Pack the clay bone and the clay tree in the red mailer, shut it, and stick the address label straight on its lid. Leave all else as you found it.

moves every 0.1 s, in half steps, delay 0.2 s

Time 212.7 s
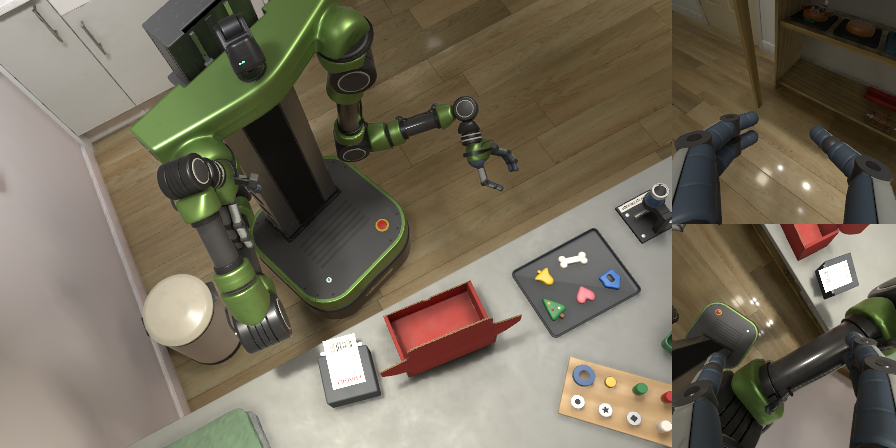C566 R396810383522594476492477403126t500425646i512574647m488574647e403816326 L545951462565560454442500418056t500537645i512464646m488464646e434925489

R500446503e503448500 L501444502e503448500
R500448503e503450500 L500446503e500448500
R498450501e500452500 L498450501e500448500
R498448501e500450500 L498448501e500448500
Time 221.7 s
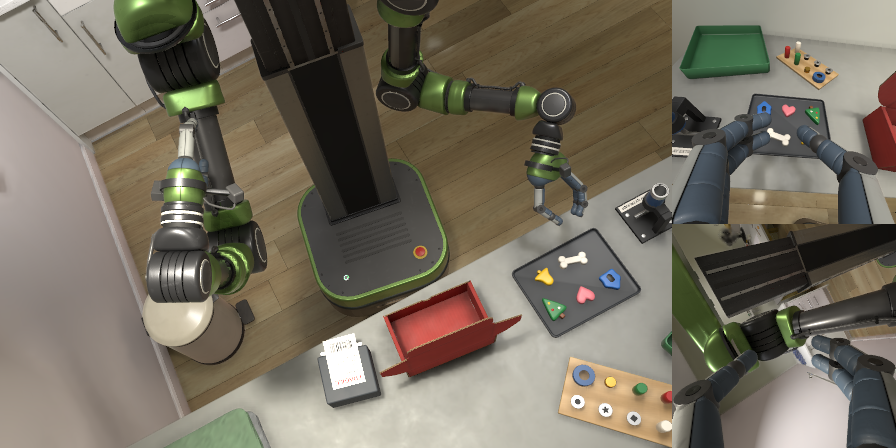C566 R403721371481529594480593468058t500462645i512538647m488538647e400795364 L564848387535560428410500456030t500524645i512477646m488477646e479821464

R526588435620464519500
R523592432620464521500
R522594427620466521500
R519596420618468523500
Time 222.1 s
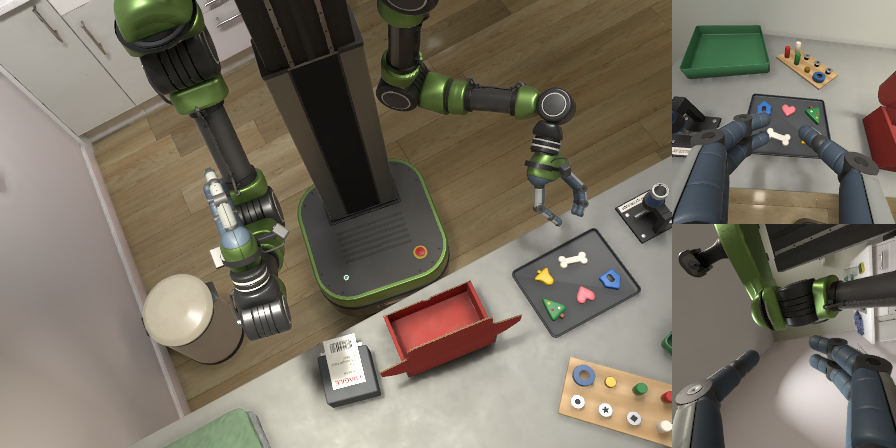C566 R407733359461459583471590531055t500463645i512535646m488535646e398815395 L564848387535560428410500456031t500525645i512477646m488477646e479821464

R515596415615468522500
R515596411611468520500
R515596411607468518500
R515596411602468518500 L500502500502496503500
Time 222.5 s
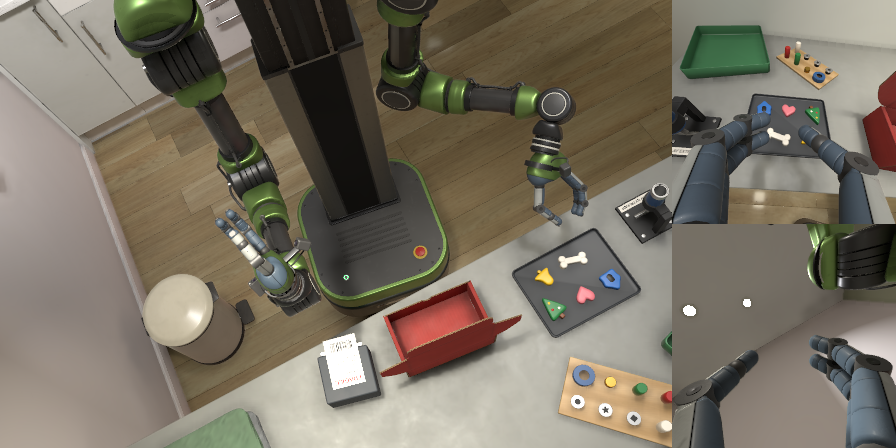C566 R411748344459413528450547573055t500463645i512536646m488536646e389821422 L564848387535560428410500456031t500525645i512477646m488477646e479821464

R517594414598468516500 L502506496503490508500
R522596417594466514500 L503516490509480515500
R526594425588464513500 L506522485513472523500
R523578445570468509500 L505524484514470525500
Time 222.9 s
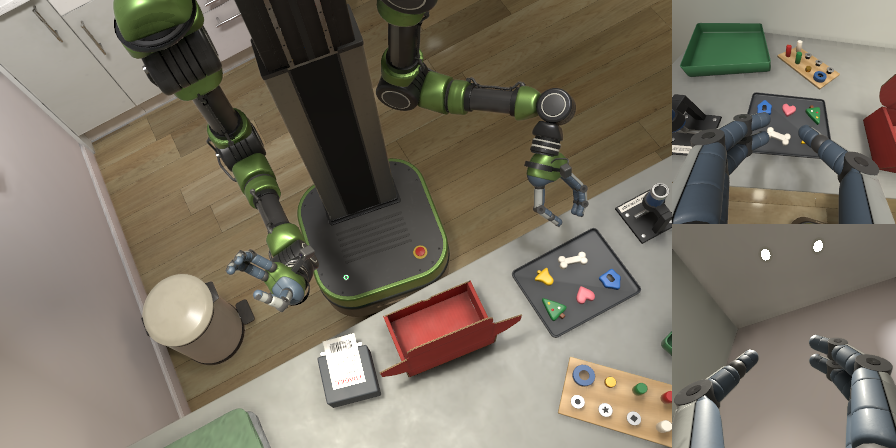C566 R414765327469411466434494575056t500463645i512536646m488536646e381821438 L564849386536562430412498453031t500525645i512477646m488477646e480821464

R519560463552476505500 L505520486511474521500
R515548473541484504500 L503516490511478517500
R513542477534486504500 L503514490509480515500
R514542479532484503500 L504514492509480515500
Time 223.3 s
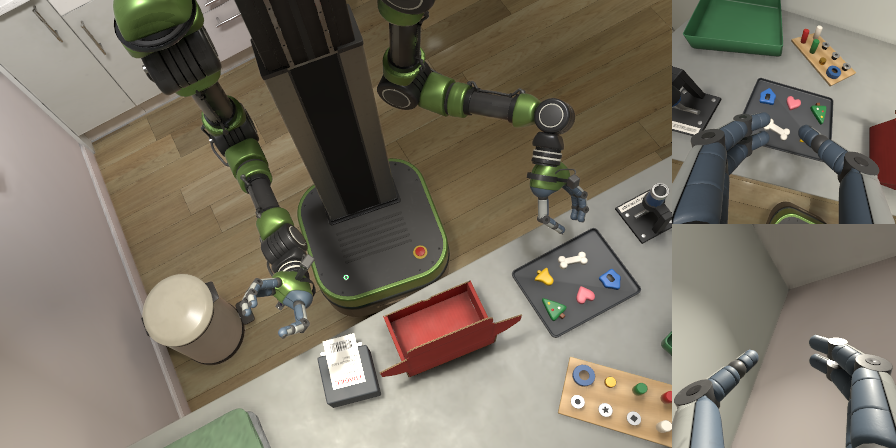C566 R419779316483431430424464554056t500463645i512536646m488536646e379820444 L565853384537572441421491439031t500525645i512477646m488477646e481821464

R521560479542476503500 L505522486511474521500
R530584474558468503500 L508530481516464528500
R539606478568460503500 L509538475518456534500
R541616484575458503500 L512540473521450537500
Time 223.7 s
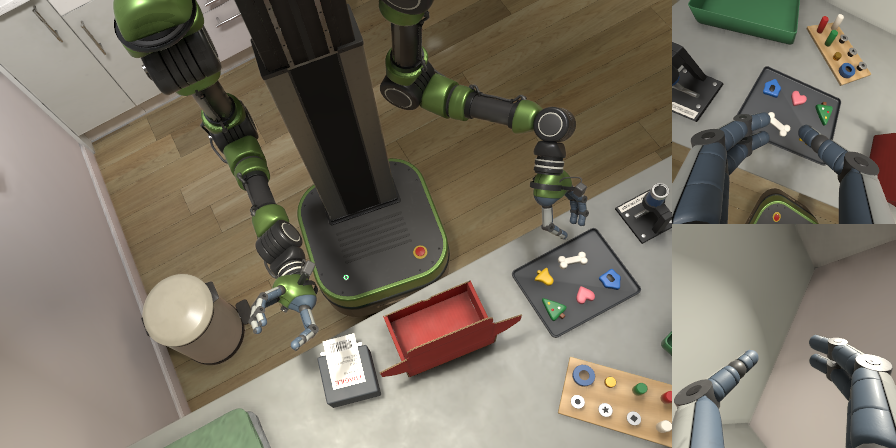C566 R422789312493449414420452535056t500463645i512536646m488536646e380820445 L566857382536580451432487428031t500525645i512477646m488477646e484821464

R538622494574456501500 L510542474521448537500
R532626503576456500500 L512540473521448537500
R525628513574456498500 L509540473521448537500
R519626521575456496500 L509542473521448537500
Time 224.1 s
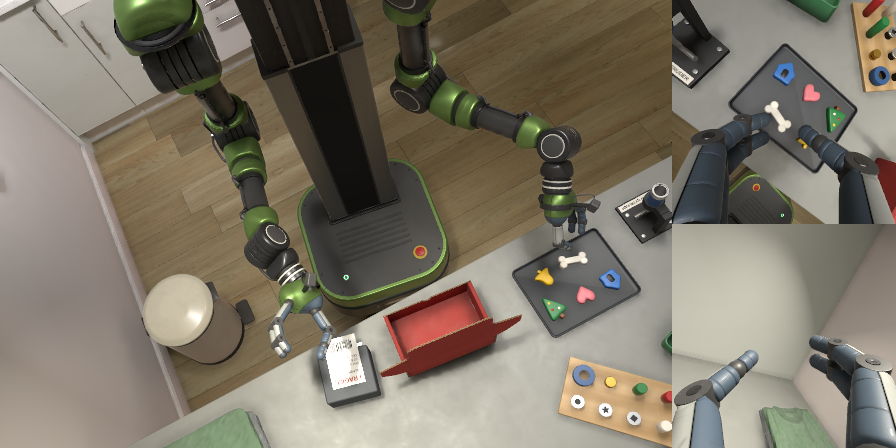C566 R429810308516489402417445493056t500463645i512536646m488536646e382820443 L568865378529591472459485410031t500525645i512477646m488477646e491822460

R506626531575456493500 L508542474521448537500
R495622539578456490500 L509542475520448535500
R482608549579454487500 L509542478518454529500
R473590556575454486500 L507542482514462525500
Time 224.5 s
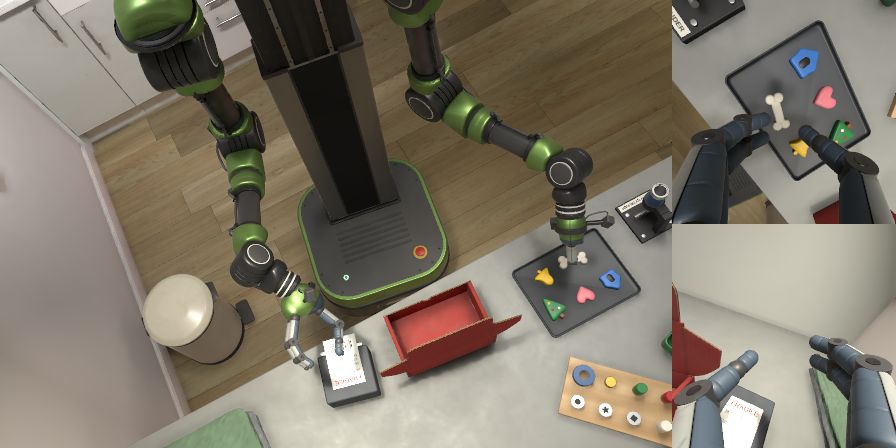C566 R433833312541529413423460450056t500463645i512536646m488536646e385821435 L570872373513599490491492401031t500525645i512477646m488477646e500821452

R467564553560462486500 L503538490509476515500
R470540543544472489500 L501530494
R479520529527482492500 L500518500501494502500
L500508503500498500500
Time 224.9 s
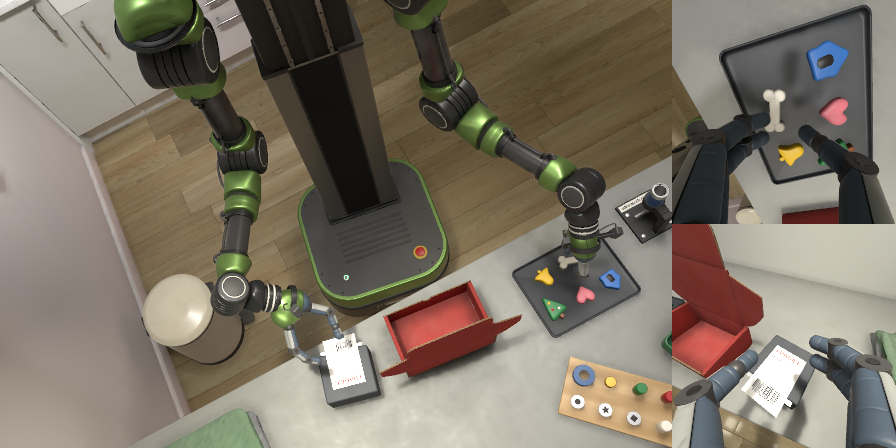C566 R429848321562554443437492423056t500463645i512536646m488536646e386822424 L571880370501600500512500401031t500525645i512477646m488477646e505820447

hold
hold
R498500501 L498498501
hold
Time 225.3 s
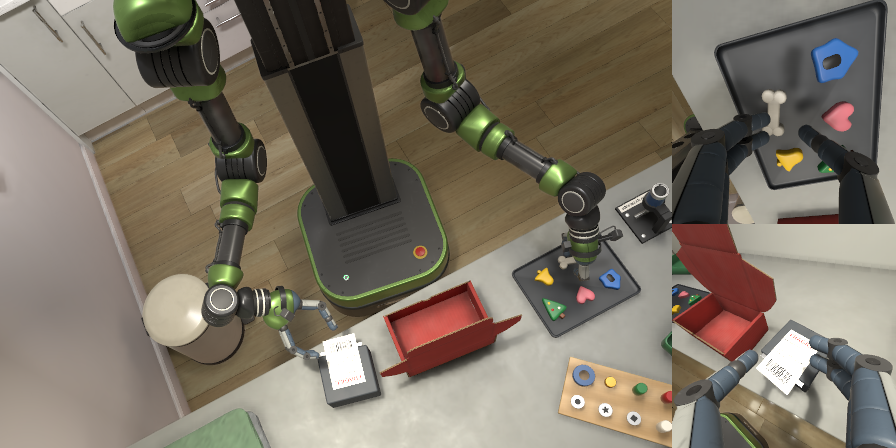C566 R428850324567557452441500419056t500463645i512536646m488536646e386821422 L571881371500600500513500401031t500525645i512477646m488477646e505820447

hold
hold
L497496502
R498498504
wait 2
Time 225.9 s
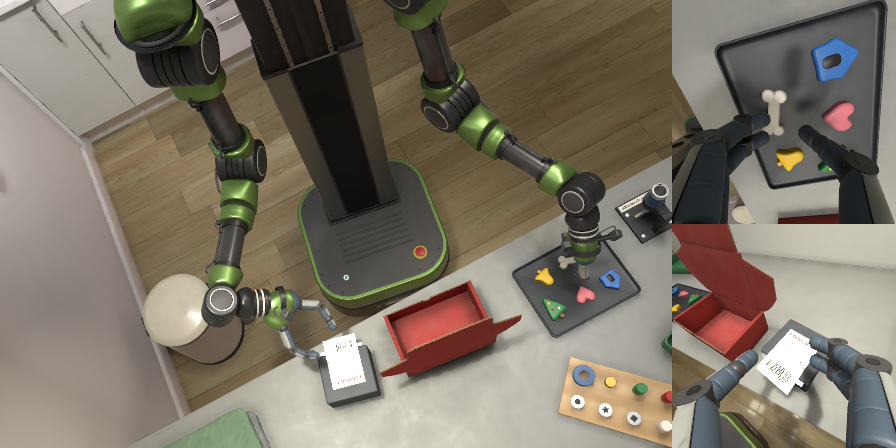C566 R427850324567557452441500419056t500463645i512536646m488536646e386821422 L571881371500600500513500401031t500525645i512477646m488477646e505820447

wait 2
L499500506
L500502510500498500500
L501504512
L503506513500496500500
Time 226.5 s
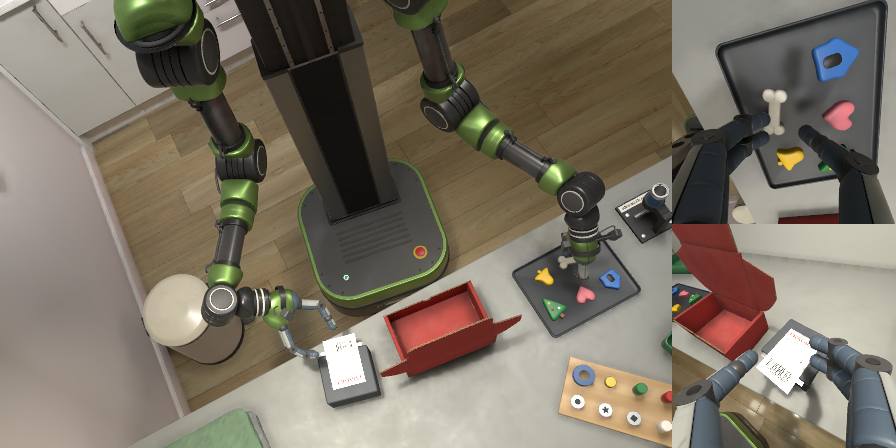C566 R427850324567557452441500419056t500463645i512536646m488536646e386821423 L571881371500600500513500401031t500525645i512477646m488477646e505820447

L503506513
L501506514
L500506513500498500500
L500506513500496500500
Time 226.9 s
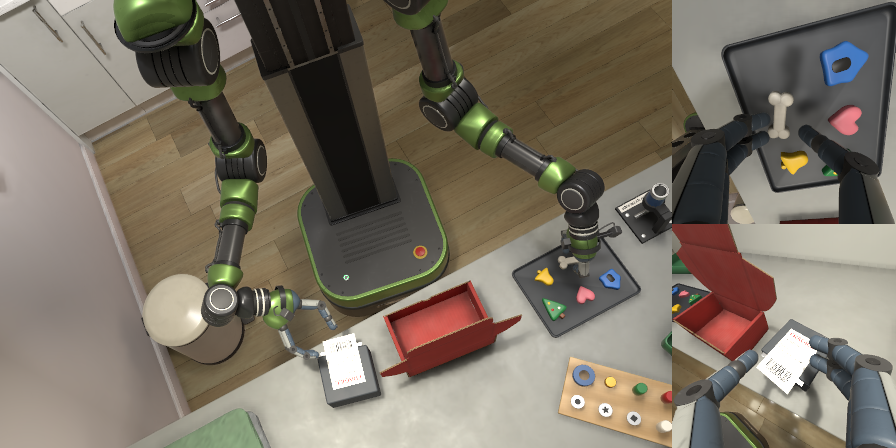C566 R427850324567557452441500419056t500463645i512536646m488536646e386821423 L571882373500600500515500401031t500525645i512477646m488477646e504820448

L500508510
L500510507
L498512504
L500512503
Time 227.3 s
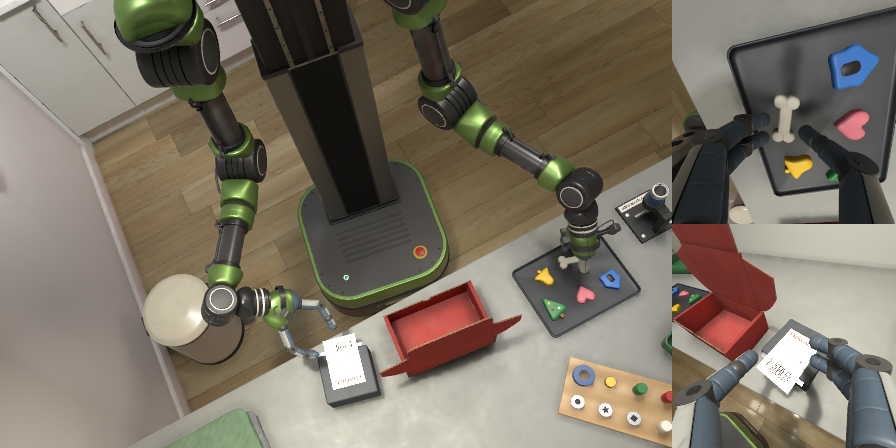C566 R427850324567557452441500419056t500463645i512536646m488536646e386821422 L571884375500600500517500401031t500525645i512477646m488477646e504820449

L498512501
L498510501
L498510501
L500512503
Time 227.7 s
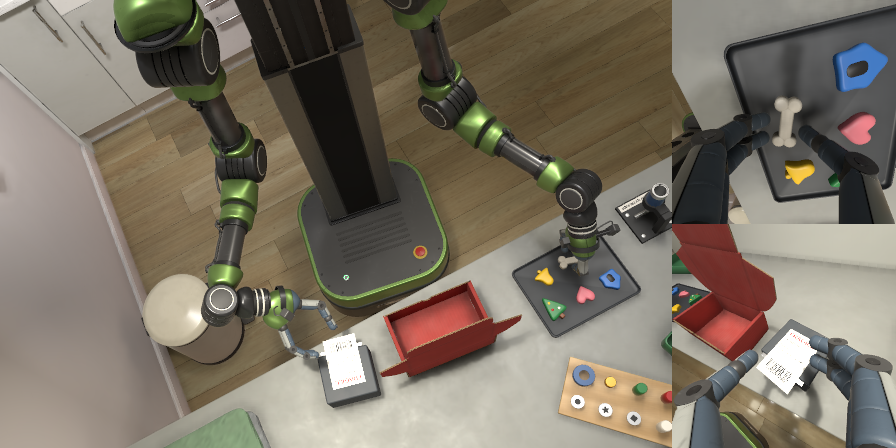C566 R427850324567557452441500419056t500463645i512536646m488536646e386821422 L571886375500600500517500401031t500525645i512477646m488477646e504820449

L500512503
L500512503
L498510501
L498510501
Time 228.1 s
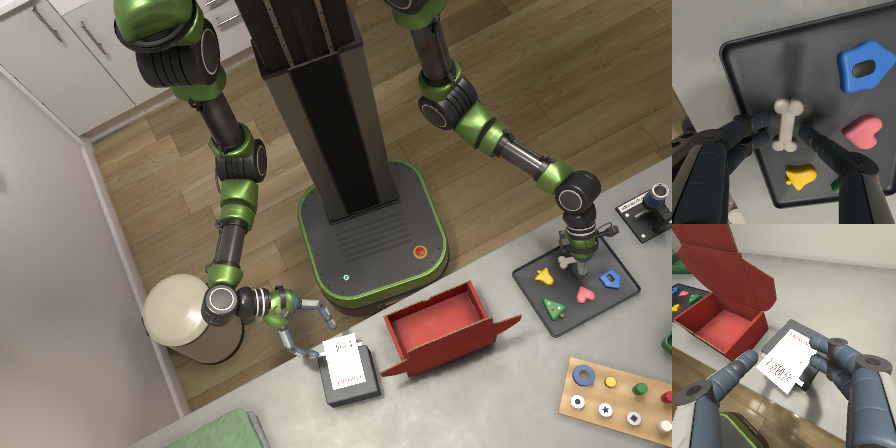C566 R427850324567557452441500419056t500463645i512536646m488536646e386821422 L571888375500600500517500401031t500525645i512477646m488477646e504820449

L498498501
hold
hold
hold
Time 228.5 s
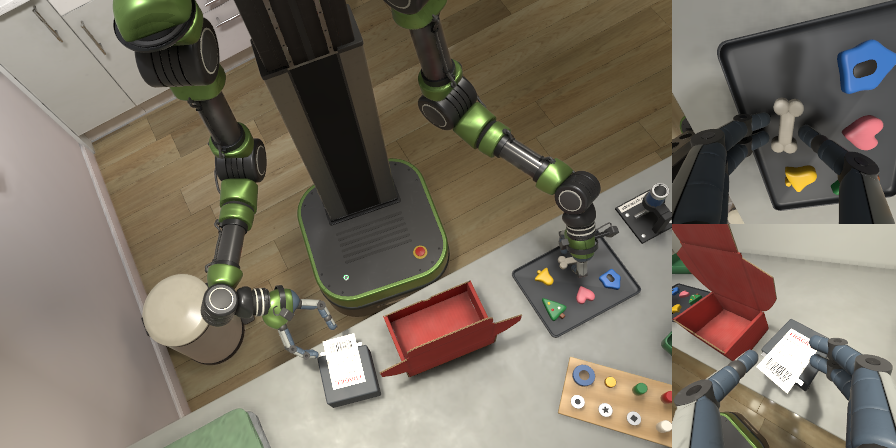C566 R427850324567557452441500419056t500463645i512536646m488536646e386821422 L571889375500600500517500401031t500524645i512477646m488477646e504820449

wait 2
Lt500496500i500504500m500505500
Lt500495500
Lt500495500i500505500
Lt500495500i500505500m500505500
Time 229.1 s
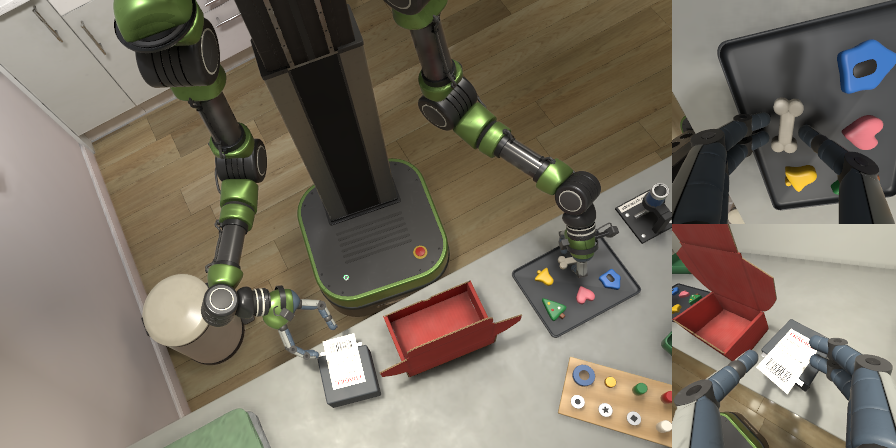C566 R427850324567557452441500419056t500463645i512536646m488536646e386821422 L571888375500600500517500401027t500523645i512478646m488479646e504820449

Lt500495500i500505500m500505500
Lt500495500i500505500
Lt500495500i500505500m500505500
Lt500501500i500505500m500501500
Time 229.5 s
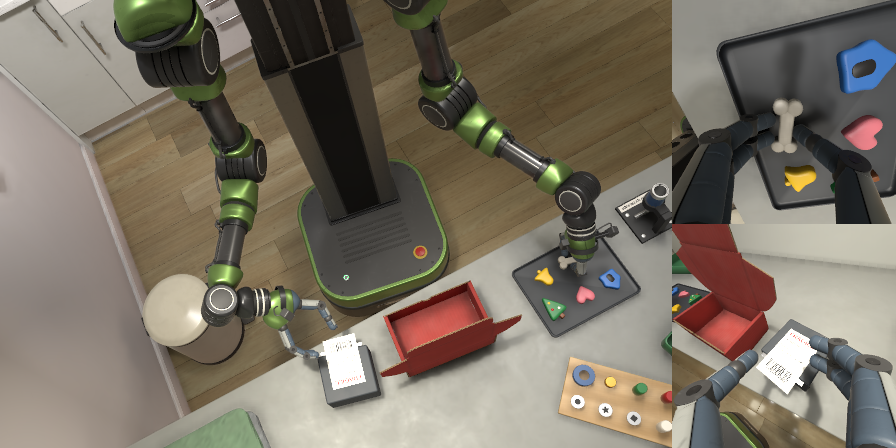C566 R427850324567557452441500419056t500463645i512536646m488536646e386821422 L571888375500600500517500401016t500517645i512484646m488484647e504820449

Lt500501500i500505500
L500500503i500506500
Lt500498499i500501499m500501499
Lt500494498i500503498m500504499
